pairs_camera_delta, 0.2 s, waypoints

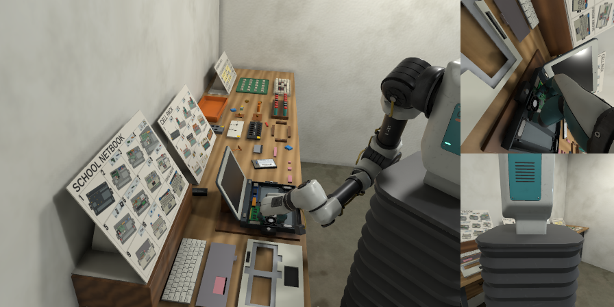R 137 223 1180, 7 54 84, -98 -12 15, 24, tips 15 21 124, 15 74 125, 6 45 63, -10 43 56, -22 42 51. Base. Camera 810, 3 -87 -50

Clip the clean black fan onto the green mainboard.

position x=+0 y=+0 z=+0 grip=+3 thumb thumb_x=+0 thumb_y=-3 thumb_z=+0 index index_x=+0 index_y=+3 index_z=+0 middle middle_x=+0 middle_y=-1 middle_z=+0 ring ring_x=+0 ring_y=+0 ring_z=+0 little little_x=+0 little_y=+0 little_z=+0
